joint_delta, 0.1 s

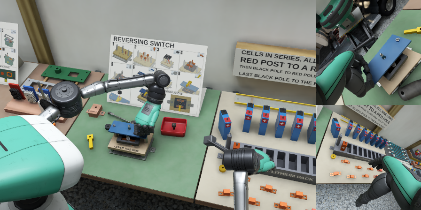R joints 74 65 -39 109 -113 89 -147, 534 -309 1069, 0 0 -100, 100 0 0, 96, tips 15 -12 123, 21 106 124, 4 106 125, -13 107 122, -28 104 102. L joints 104 16 -100 49 125 -113 -135, 529 120 950, 1 -1 -100, 99 13 1, 0, tips 18 -35 107, 19 -56 108, 7 -45 64, -10 -43 56, -22 -42 51. Torso joints 224. Base. Camera -41 -550 1926, 50 52 -69, 68 -73 -5

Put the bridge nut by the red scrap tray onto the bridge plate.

R502498500499500501500500 L554447369485535487329499t500495498i500504498m500500500r500500500l500500500 B500500500
